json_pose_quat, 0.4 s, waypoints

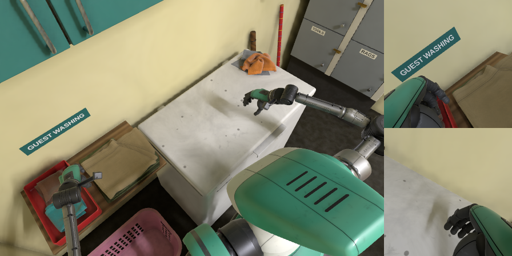R 492 -320 999, 11 15 -98, 99 10 13, 50, tips 15 14 125, 21 79 125, 4 79 125, -13 80 122, -28 82 109. L 555 449 1021, 19 -11 -97, -98 -6 -19, 32, tips 14 -14 124, 15 -79 125, 6 -43 74, -10 -41 66, -21 -39 59. Base. Camera -4 257 1906, 50 -26 -83, -51 -86 -4
{"right": {"position": [0.492, -0.320, 0.999], "rotation": [0.006, -0.665, -0.741, -0.093], "gripper": 0.050, "thumb": [0.015, 0.014, 0.125], "index": [0.021, 0.079, 0.125], "middle": [0.004, 0.079, 0.125], "ring": [-0.013, 0.080, 0.122], "little": [-0.028, 0.082, 0.109]}, "left": {"position": [0.555, 0.449, 1.021], "rotation": [0.026, -0.719, 0.686, -0.111], "gripper": 0.032, "thumb": [0.014, -0.014, 0.124], "index": [0.015, -0.079, 0.125], "middle": [0.006, -0.043, 0.074], "ring": [-0.010, -0.041, 0.066], "little": [-0.021, -0.039, 0.059]}, "base": [0.000, 0.000, 0.000]}

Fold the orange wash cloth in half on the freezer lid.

{"right": {"little": [-0.028, 0.081, 0.109]}, "left": {"position": [0.539, 0.302, 1.036], "rotation": [-0.021, -0.678, 0.726, -0.115], "thumb": [0.015, -0.014, 0.124], "little": [-0.021, -0.039, 0.058]}}
